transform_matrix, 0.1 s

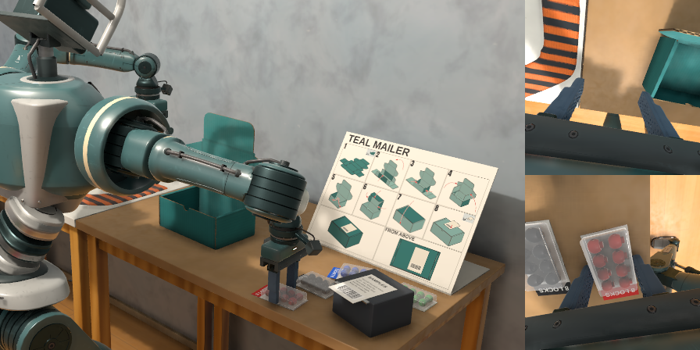R 321 -383 17, 0 0 -100, -100 -7 0, 53. L 464 217 202, 1 0 -100, -4 -100 0, 76. Base. Camera -687 -1159 684, 73 61 -31, 65 -76 4
right matrix: 0.073 -0.997 -0.004 0.321 -0.997 -0.073 0.000 -0.383 -0.001 0.004 -1.000 0.017; gripper: 0.053
left matrix: 0.999 -0.038 0.006 0.464 -0.037 -0.999 -0.004 0.217 0.006 0.004 -1.000 0.202; gripper: 0.076
base: 0.000 0.000 0.000

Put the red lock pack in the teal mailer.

right matrix: 0.072 -0.997 -0.003 0.321 -0.997 -0.072 0.000 -0.383 0.000 0.003 -1.000 0.021; gripper: 0.051
left matrix: 0.999 -0.037 0.006 0.463 -0.037 -0.999 -0.004 0.217 0.006 0.004 -1.000 0.201
